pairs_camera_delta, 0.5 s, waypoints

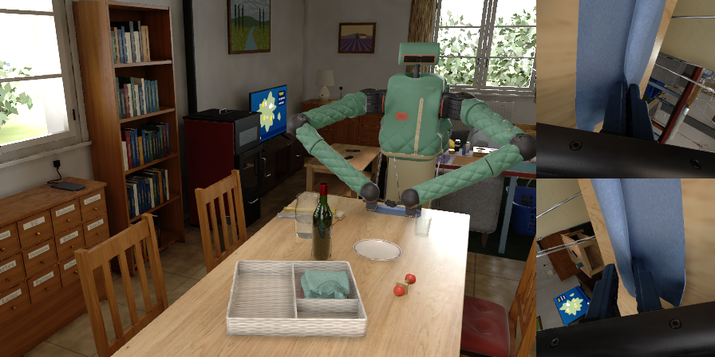R 531 130 2228, 32 32 89, -22 94 -26, 18. L 697 154 2163, 31 32 89, 22 -94 26, 3. Base. Camera 811, 0 -95 -30

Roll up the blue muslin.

R: position x=-5 y=-5 z=-16 rotation rx=-7.2 ry=-0.9 rz=+3.0 grip=+7 | L: position x=+0 y=+0 z=+0 grip=-3
